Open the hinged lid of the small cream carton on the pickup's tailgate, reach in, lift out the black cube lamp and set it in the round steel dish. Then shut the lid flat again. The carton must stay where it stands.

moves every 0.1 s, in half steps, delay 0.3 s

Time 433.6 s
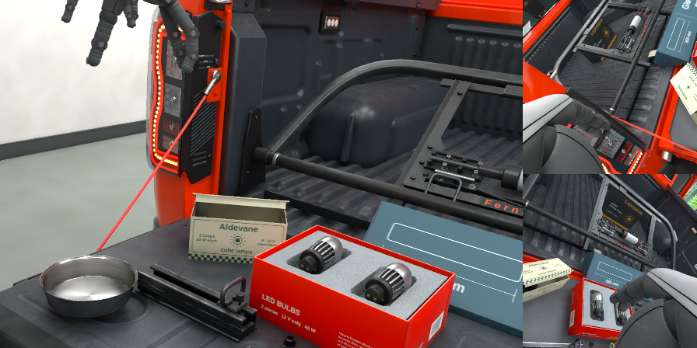C518 R462524437500600500593500537096t515488623i521606624m504606625e416519374 L425518524500600500407500463096t515512623i521394624m504394625e362494572

hold
R508512509503498498500t500506501i500494501m500494500
R523532523507494496500t500511501i500489501m500488500
R536554536511490495500t500511501i500488501m500488500
R545570547514486493500t500512500i500488500m500488500
R550578551516486492500t500512500i500489500m500488500
R552580552517486489500t500505500i500498500m500498500
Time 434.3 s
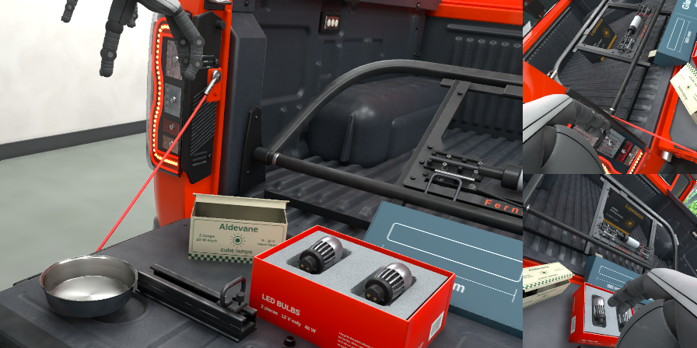C518 R465528440502600503592497540087t515496624i521597626m504598625e416520374 L425518524500600500407500463096t515512623i521394624m504394625e362494572

R553580554517486489500t501516500i500491500m500494500
R553580554518484491500t500503500i500498500m500497500
R553580554518484491500t500510500i500493500m500495500e516524509
R553580551519486489500t499496500i500501500m500499500e519528511
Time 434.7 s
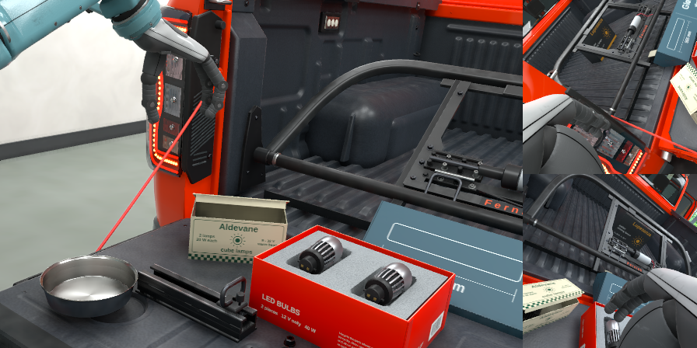C518 R476544451507599515587487548066t515507624i521587626m504588625e419528373 L425518524500600500407500463096t515512623i521394624m504394625e362494572

R552578552519486489500e521530517
R553580551517486489500t500495500
R553580551517486489500
R550578551518486491500
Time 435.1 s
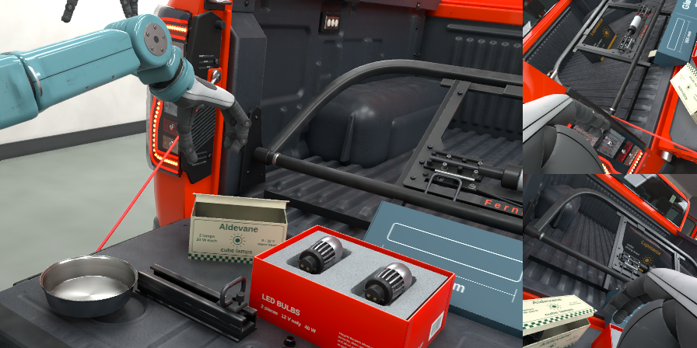C518 R487561463511595528580475555055t515513625i521582626m504584625e423534376 L425518524500600500407500463096t515512623i521394624m504394625e362494572

R545566542514488493500
R535552532510490493500
R521530520507494493500
R508512509
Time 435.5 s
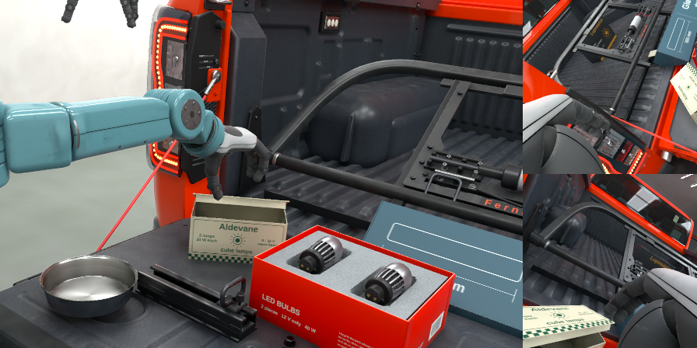C518 R497577474513591540572464559060t515510625i521584626m504585625e429541382 L425518524500600500407500463096t515512623i521394624m504394625e362494572

hold
hold
R500502500502502499500
R495508511512502492500
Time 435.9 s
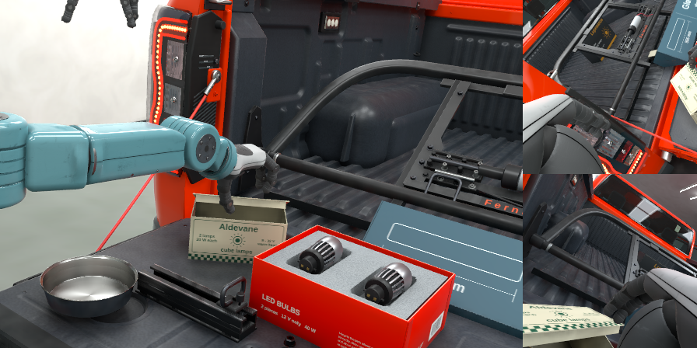C518 R501582478514588545568459560060t515510625i521584626m504585625e432546386 L425518524500600500407500463096t515512623i521394624m504394625e362494572

R487516523521502484500
R483518528521500484500
R486514529515498490500
R493508529508500494500
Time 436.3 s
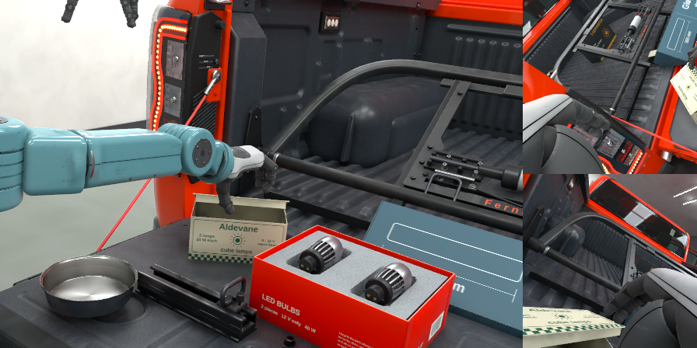C518 R501583480518585549567453557060t515510625i521584626m504585625e432547386 L425518524500600500407500463096t515512623i521394624m504394625e362494572

R499502527
R500488522
R502474518498502501500
R503462519494504506500
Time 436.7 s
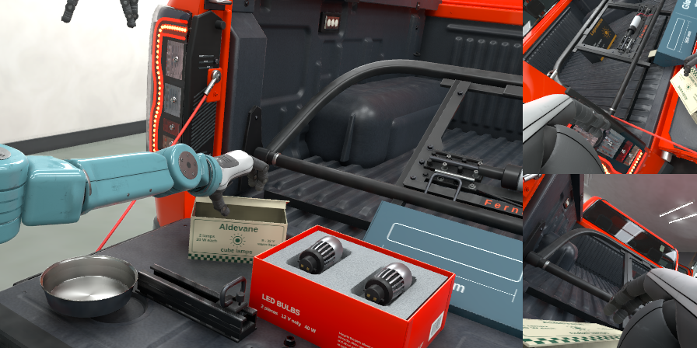C518 R498586486524579557564443552060t515510625i521584626m504585625e432555386 L425518524500600500407500463096t515512623i521394624m504394625e362494572

R502456525492504510500e517460525
R504452536490506514500e522454536
R504452545490506514500
R504460557488508515500
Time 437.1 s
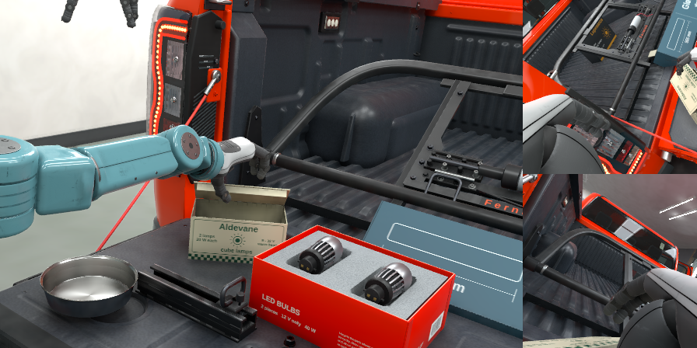C518 R499580491522581555566446552060t515510625i521584626m504585625e434554389 L425518524500600500407500463096t515512623i521394624m504394625e362494572

R506468563488508515500
R505480569490506514500
R505490569491506516500
R504502564493506514500
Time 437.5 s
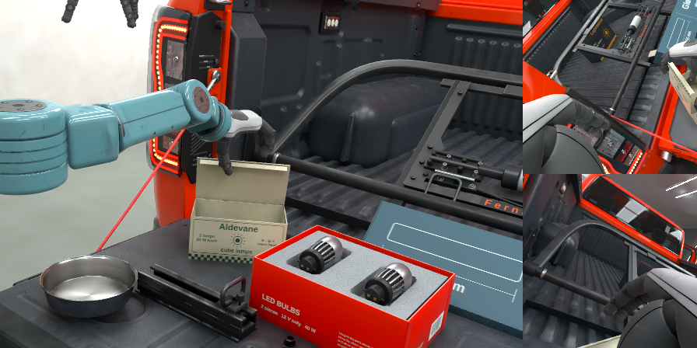C518 R499571501516587547574458553060t515510625i521584626m504585625e438545399 L425518524500600500407500463096t515512623i521394624m504394625e362494572

R503508555493506512500
R502508532
R499504510498502501500
hold
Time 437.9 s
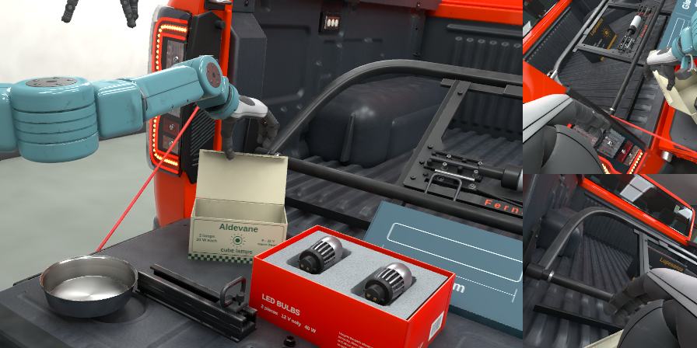C518 R499570514508591541580470552060t515510625i521584626m504585625e442541416 L425518524500600500407500463096t515512623i521394624m504394625e362494572

hold
hold
R492488481492496503500
R485478459483494504500
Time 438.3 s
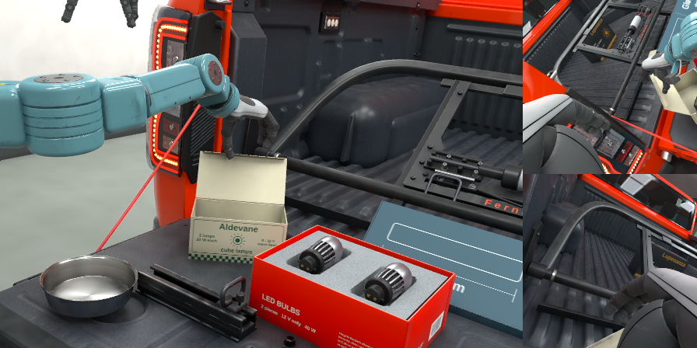C518 R499571517507592539581472551060t515510625i521584626m504585625e442541421 L425518524500600500407500463096t515512623i521394624m504394625e362494572

R478486438476490507500
R473510427469488508500
R472540430468488509500
R471560442469488508500
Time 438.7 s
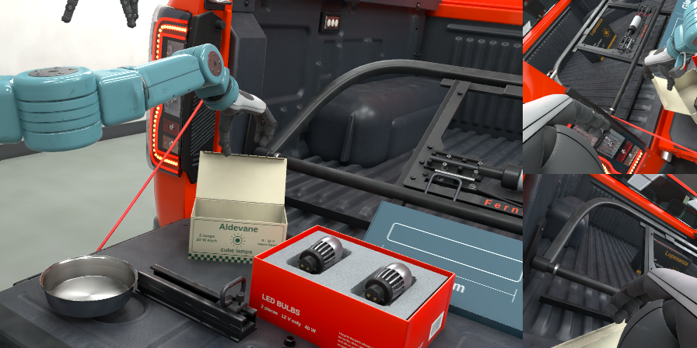C518 R497568511504595532580477555060t515510625i521584626m504585625e442538419 L425518524500600500407500463096t515512623i521394624m504394625e362494572

R475564459474490508500
R481552472480492506500
R490532485
hold
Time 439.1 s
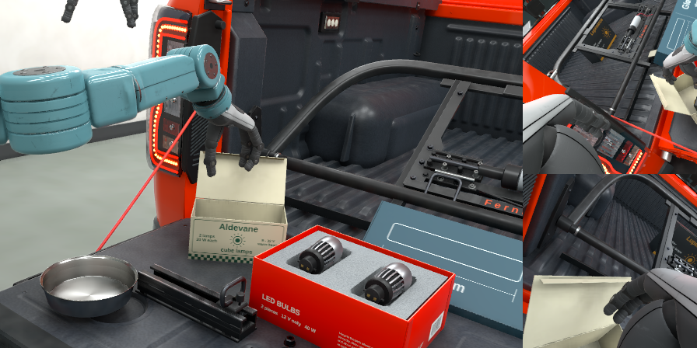C518 R491577496497599511576495565060t515510625i521584626m504585625e441537411 L425518524500600500407500463096t515512623i521394624m504394625e362494572

hold
hold
hold
R500528500499506503500
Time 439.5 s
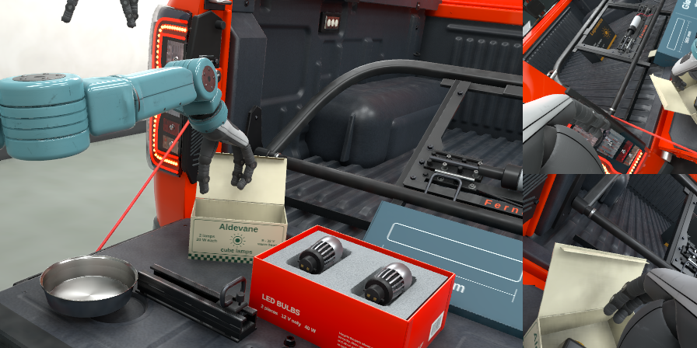C518 R489583493495600504574501567060t515510625i521584626m504585625e441539410 L425518524500600500407500463096t515512623i521394624m504394625e362494572

R502554499499512503500e501512502
R503566501500512500500
R501562502
R500560500500502500500
R500554500
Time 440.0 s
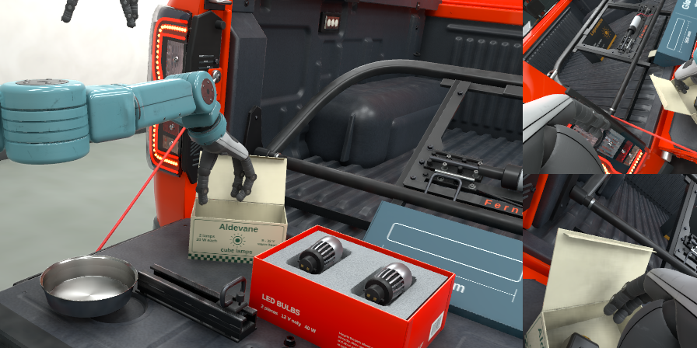C518 R490590493494600504577502563060t515510625i521584626m504585625e441540410 L425518524500600500407500463096t515512623i521394624m504394625e362494572

R500544500
R499536498
R500530500
R500528500
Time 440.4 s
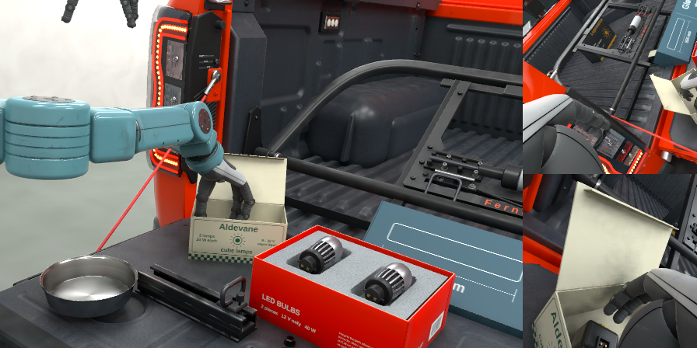C518 R490602493494600504578502562060t515510625i521584626m504585625e441545411 L425518524500600500407500463096t515512623i521394624m504394625e362494572

R500518500
hold
hold
R500500500t500503500i500498500m500497500
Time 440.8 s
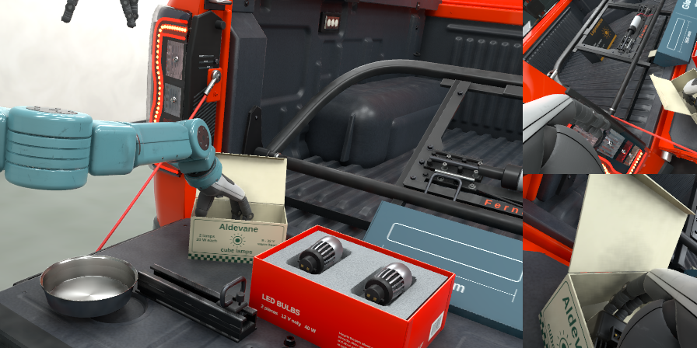C518 R490608493494600504578502562060t515510625i521584626m504585625e441549411 L425518524500600500407500463096t515512623i521394624m504394625e362494572

Rt500508500i500492500m500492500
Rt500512500i500489500m500488500
Rt500511500i500489500m500489500
Rt500503499i500500499m500500499
Rt500512498i500497499m500499498
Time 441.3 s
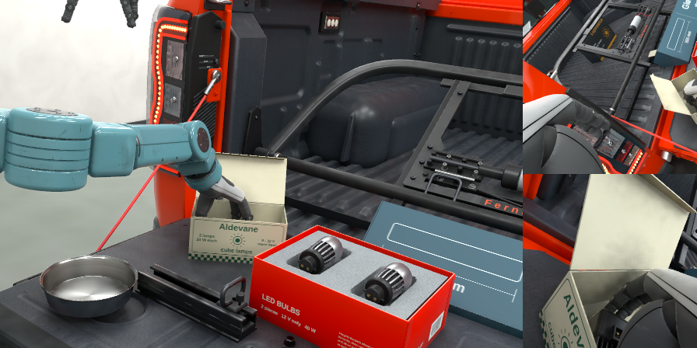C518 R490609493495600504578501562055t515512625i521582626m504582625e441549411 L425518524500600500407500463096t515512623i521394624m504394625e362494572

Rt501521496i500492498m500496498
Rt501519496m500494498
Rt501521496i499486498m500489498
Rt501520496
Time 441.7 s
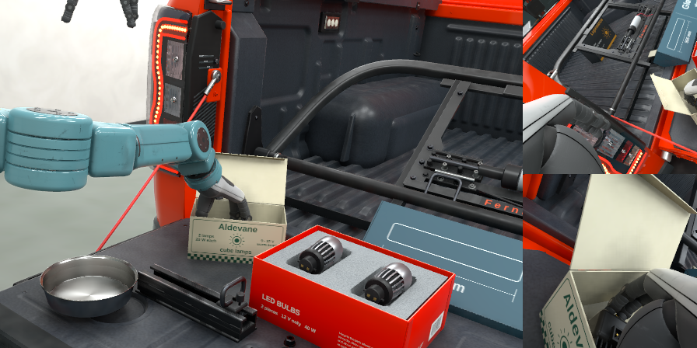C518 R490609493495600504578502562048t515515624i521577625m504580625e441549411 L425518524500600500407500463096t515512623i521394624m504394625e362494572

hold
hold
R502480503
R506458506
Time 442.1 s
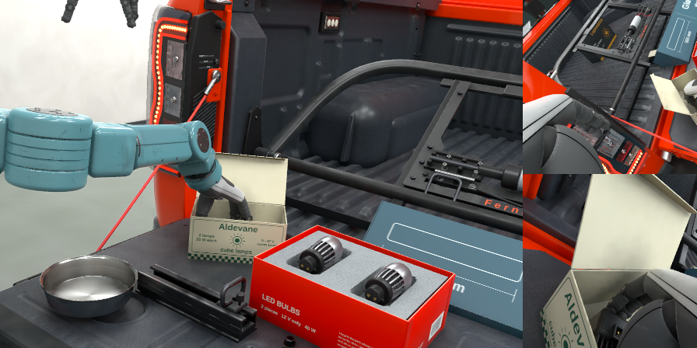C518 R490609493495600504578502562046t516517624i521576625m504579625e441549411 L425518524500600500407500463096t515512623i521394624m504394625e362494572

R506434506
R504420502
R497412495
R483412482
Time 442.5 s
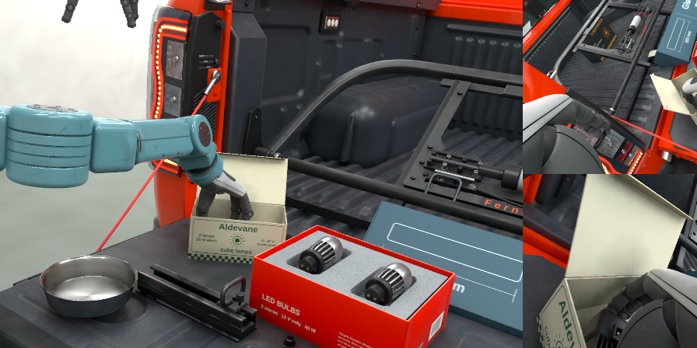C518 R490605494494600505579502562046t516517624i521576625m504579625e442547412 L425518524500600500407500463096t515512623i521394624m504394625e362494572

R460434454
R440460432
R428484418e464488406
R426496415t499521496m501490498
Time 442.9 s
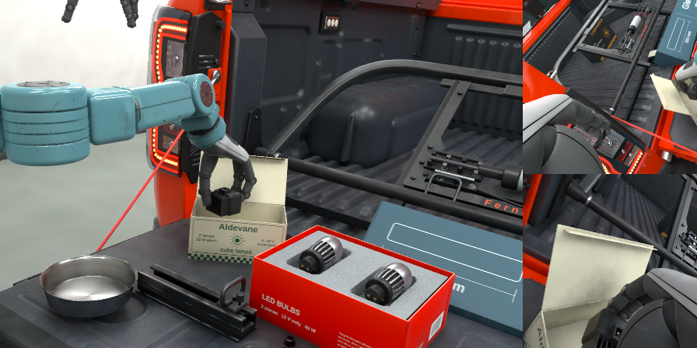C518 R489588493495600505578501562046t516517624i521576625m504579625e441540409 L425518524500600500407500463096t515512623i521394624m504394625e362494572

R423502414
R423504414
R425502416
R425504416
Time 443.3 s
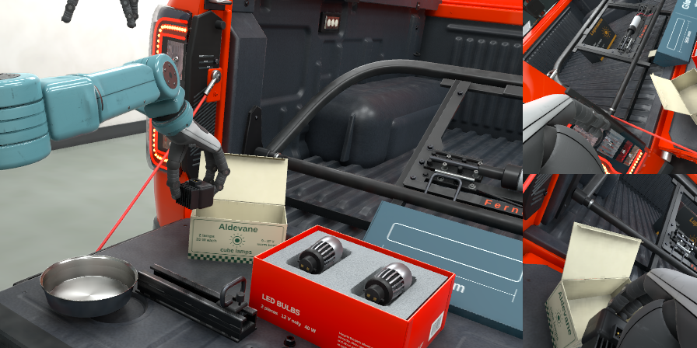C518 R476582477495600505579501562046t516517624i521576625m504579625e434537390 L425518524500600500407500463096t515512623i521394624m504394625e362494572

R430510420
R434522426
R442540435
R452552446
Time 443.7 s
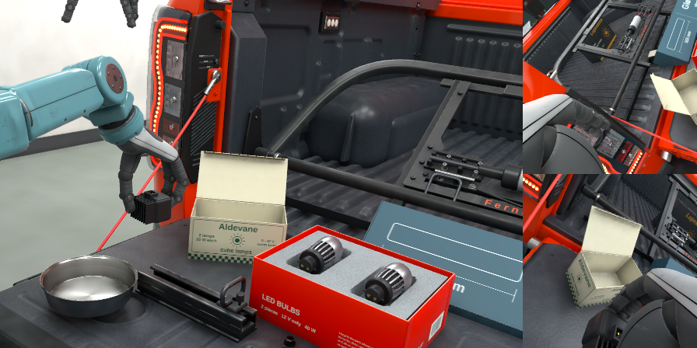C518 R460583459495600505579501562046t514517624i521576625m504579625e421541372 L425518524500600500407500463096t515512623i521394624m504394625e362494572

R462550458
R472538468
R483520482
hold
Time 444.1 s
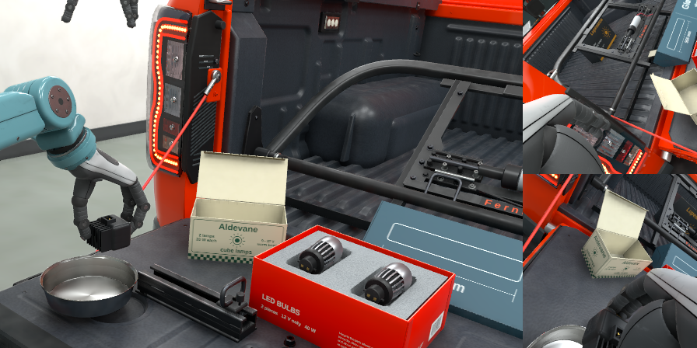C518 R448590445495600505579501562046t514517624i521576625m504579625e405546359 L425518524500600500407500463096t515512623i521394624m504394625e362494572

hold
hold
R502522499
R502544496
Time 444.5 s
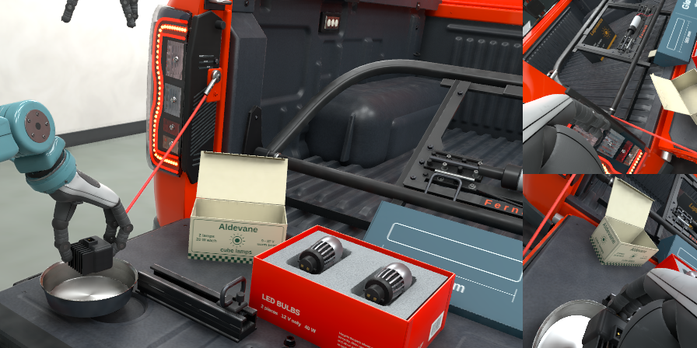C518 R444595440495600505578501562046t514517624i521576625m504579625e398548356 L425518524500600500407500463096t515512623i521394624m504394625e362494572

R502548496
R502540499t502521496
R500528500
R500520500t501516497i500490498m500492498
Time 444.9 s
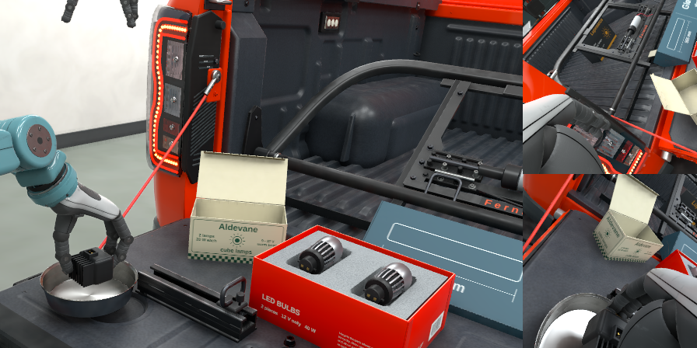C518 R445601440494600504578502562046t514517624i521576625m504579625e399548356 L425518524500600500407500463096t515512623i521394624m504394625e362494572

Rt500505500i500497500m500498500
Rt499500500i500501500m500501500
Rt499499500i500502500m500502500
Rt499499500i500502500m500502500
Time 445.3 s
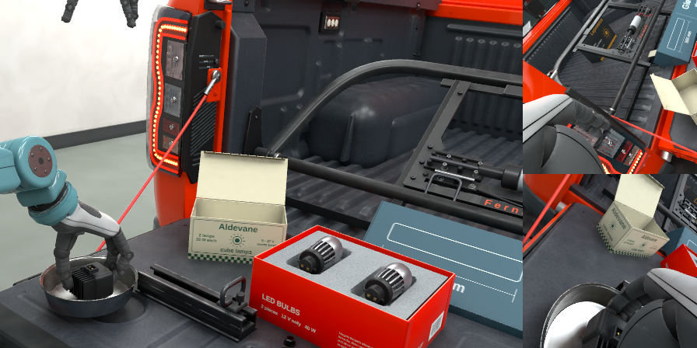C518 R445606440495600505578501562046t515516624i521576625m504579625e399549356 L425518524500600500407500463096t515512623i521394624m504394625e362494572

Rt500498500i500502500m500503500
Rt500494500i500507500m500506500
Ri500506500
Rm500502500
R500498500t501499500m500499500
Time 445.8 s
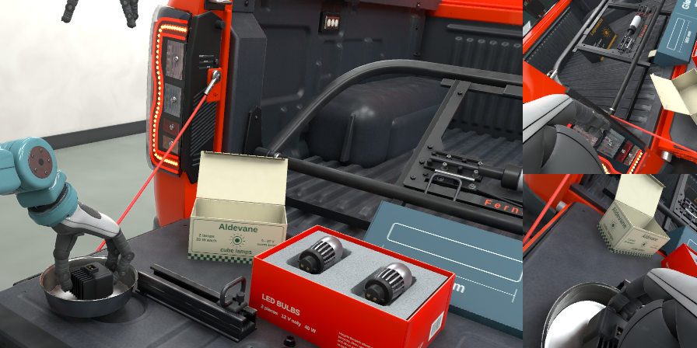C518 R445607440495600504578501562051t514514625i521578626m504581625e399549356 L425518524500600500407500463096t515512623i521394624m504394625e362494572

R500490500
R500480500
R500460500
R501438502
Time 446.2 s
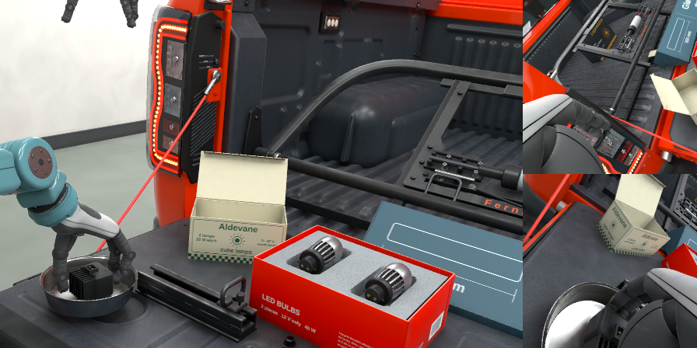C518 R445607440495600504578502562061t514509624i521584626m504585625e399549356 L425518524500600500407500463096t515512623i521394624m504394625e362494572

R511420517500498500500
R526412536500496500500
R542422556501494497500
R554440570501492497500e584466554
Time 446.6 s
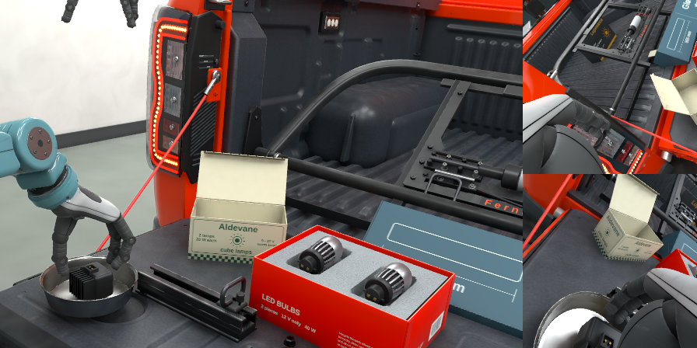C518 R445599440495600505579501562060t515509624i521584626m504585625e398548356 L425518524500600500407500463096t515512623i521394624m504394625e362494572

R560458580501492497500e585462563
R564468585501494497500
R566474588501494497500
R569472589502492496500
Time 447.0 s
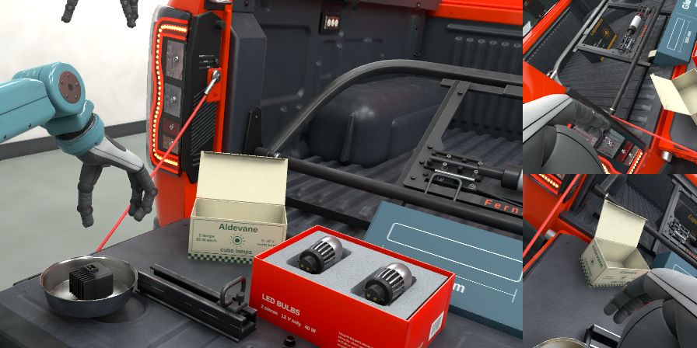C518 R453583450495600505576501565060t515509624i521584626m504585625e412543364 L425518524500600500407500463096t515512623i521394624m504394625e362494572

R566474588502492496500
R566476588501492494500
R568476587501492494500e543480589
R568476587502494496500
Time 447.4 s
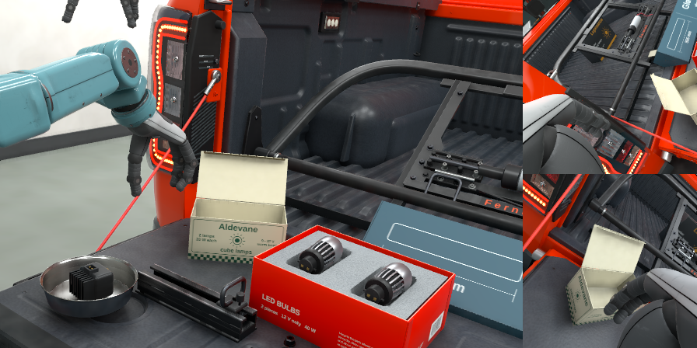C518 R466576469496600504572500569060t515509624i521584626m504585625e428537381 L425518524500600500407500463096t515512623i521394624m504394625e362494572

R566474588502494496500
R566476588499494496500
R551484591499494496500
R528496597
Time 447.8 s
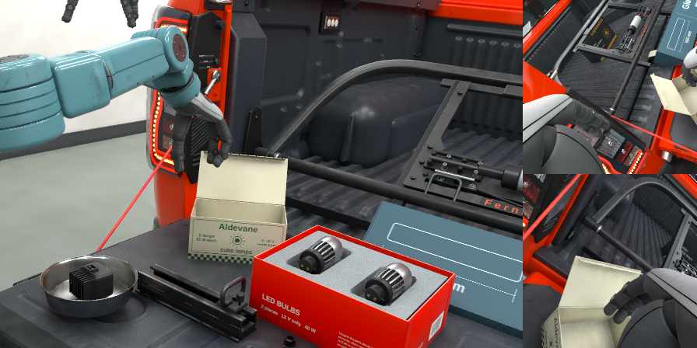C518 R480570488498600505568498573060t515509624i521584626m504585625e437533401 L425518524500600500407500463096t515512623i521394624m504394625e362494572

R510516587
R504536572
R504550538
R501556509
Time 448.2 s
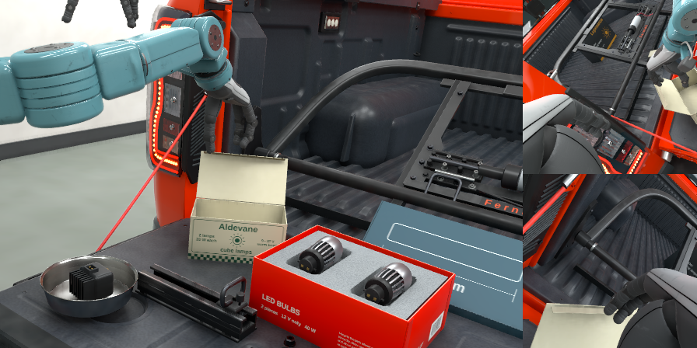C518 R490567508499600505565497576060t515509624i521584626m504585625e441531424 L425518524500600500407500463096t515512623i521394624m504394625e362494572

R501540494
R499518496
hold
hold
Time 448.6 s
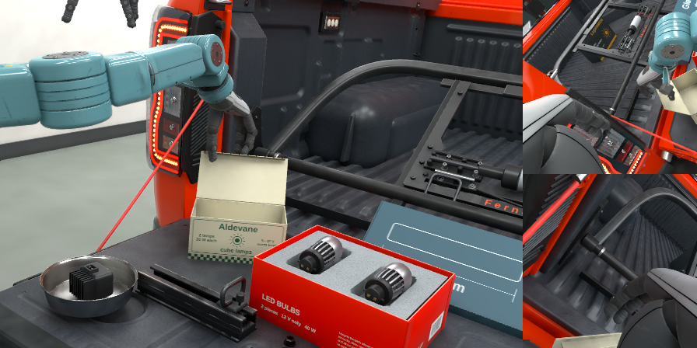C518 R490576517500600505565497576060t515509624i521584626m504585625e441536432 L425518524500600500407500463096t515512623i521394624m504394625e362494572

hold
R502490484500502500500
R501476468
R500466450503502501500
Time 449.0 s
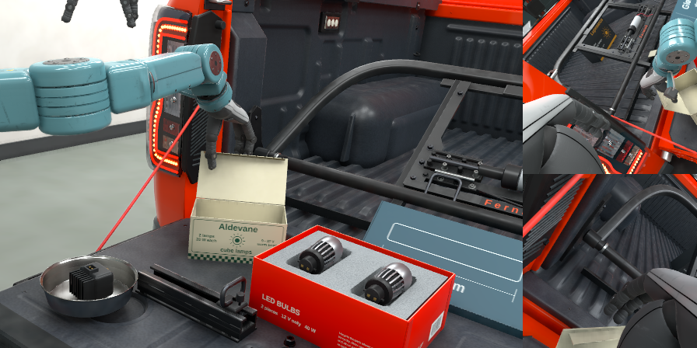C518 R490578517500600505565496576060t515509624i521584626m504585625e442537431 L425518524500600500407500463096t515512623i521394624m504394625e362494572

R498466436
R499482426503500501500
R498498422506500501500e491498422
R500520421506500501500e486510418
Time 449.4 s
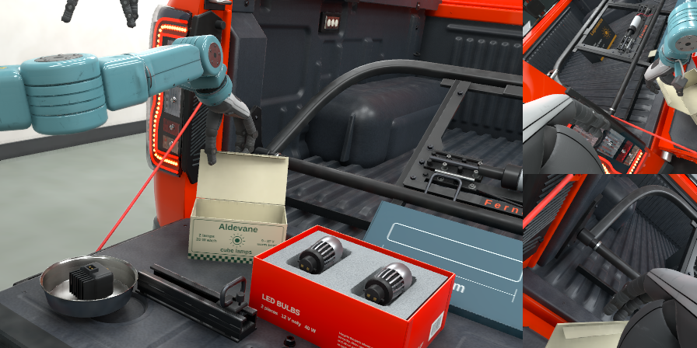C518 R490573509500600506566495575060t515509624i521584626m504585625e442535425 L425518524500600500407500463096t515512623i521394624m504394625e362494572

R499534423507500500500
R499548433507500500500
R500554442507500500500
R500552457506500501500
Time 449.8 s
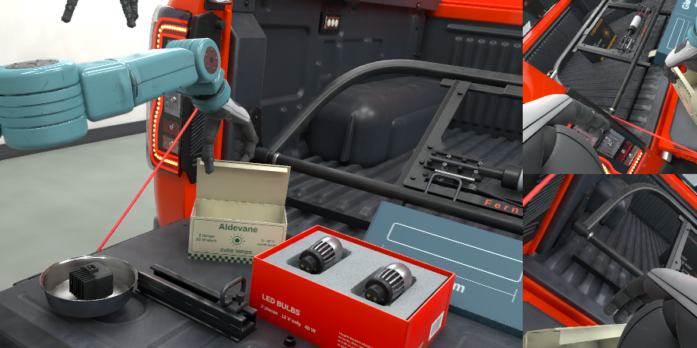C518 R490574493500600510566493574060t515509624i521584626m504585625e440535409 L425518524500600500407500463096t515512623i521394624m504394625e362494572

R499548469506500501500
R500542478
R500536486503500501500
R500526493503500501500
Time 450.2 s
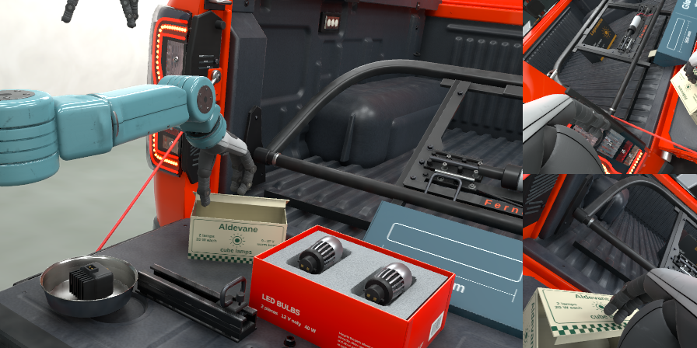C518 R490585482500599515566489574060t515509624i521584626m504585625e437542396 L425518524500600500407500463096t515512623i521394624m504394625e362494572

R499518496
R501510497
R500508500
R501506502
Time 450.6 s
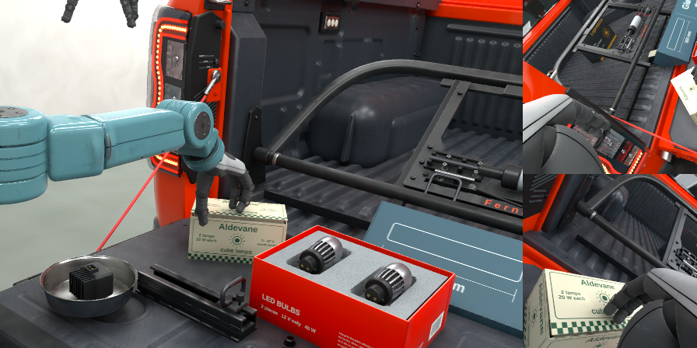C518 R490591479500599517566487574060t515509624i521584626m504585625e435546392 L425518524500600500407500463096t515512623i521394624m504394625e362494572

R500504500
R500504500
hold
hold
R500488500
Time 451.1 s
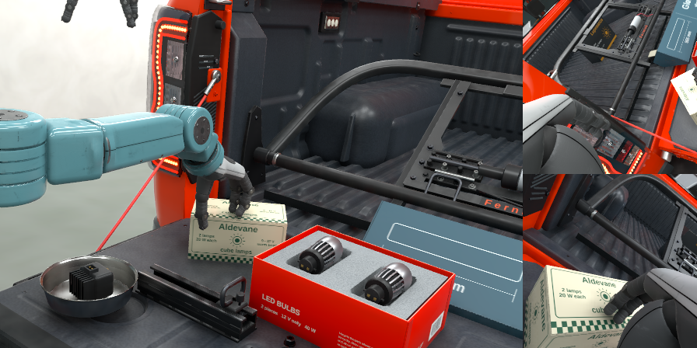C518 R490593479500598517566487574060t515509624i521584626m504584625e435547392 L425518524500600500407500463096t515512623i521394624m504394625e362494572

R499470496501502502500t500497500i500503500m501504501
R500450486500506500500t500491500i500509500m500509500
R500440471500510500500t500490500i500510500m500510500
R499436462500514500500i500507500
R498438458500514500500m500503500
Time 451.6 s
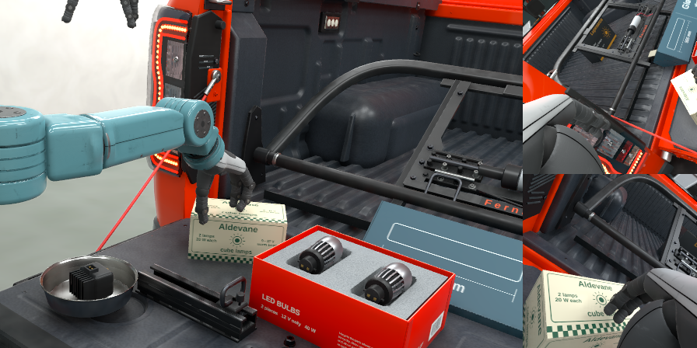C518 R490589479500598517567487573063t515508625i521586626m504586626e435546392 L425518524500600500407500463096t515512623i521394624m504394625e362494572

R497448463500512500500t500499500
R498460472500510500500
R500478486
hold
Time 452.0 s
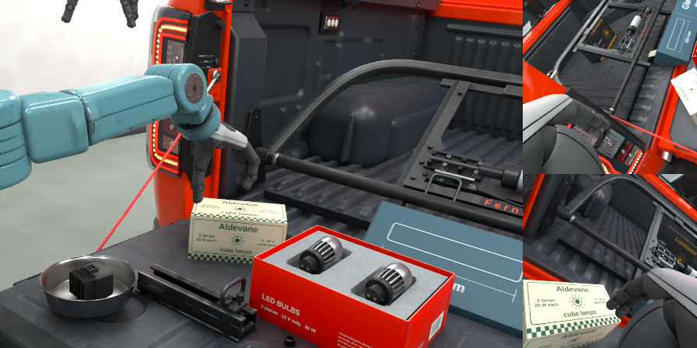C518 R490576471502598517574487566080t515499625i521594626m504595625e432541387 L425518524500600500407500463096t515512623i521394624m504394625e362494572

hold
hold
hold
hold
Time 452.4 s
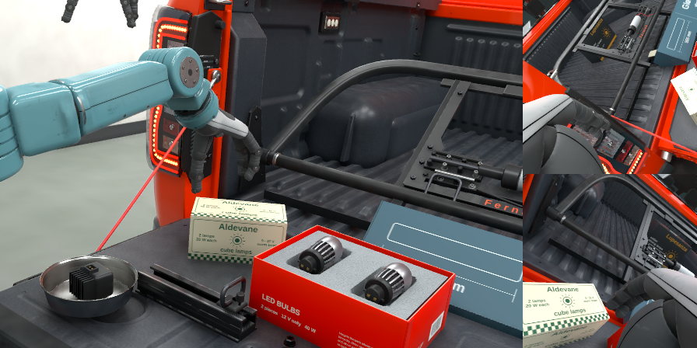C518 R490572468503598517576487564080t515499625i521594626m504595625e431540385 L425518524500600500407500463096t515512623i521394624m504394625e362494572

hold
R500500500
hold
hold
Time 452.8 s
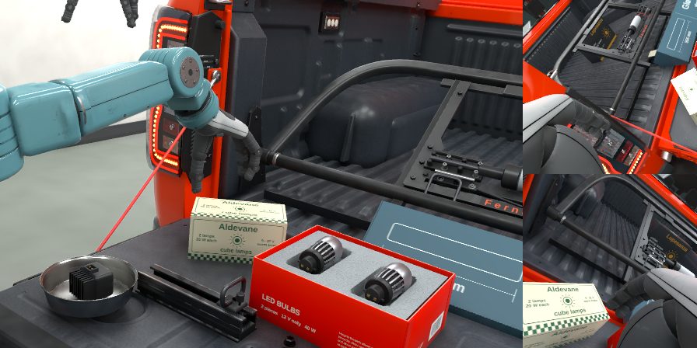C518 R490572468503598517576487564080t515499625i521594626m504595625e431540385 L425518524500600500407500463096t515512623i521394624m504394625e362494572

hold
hold
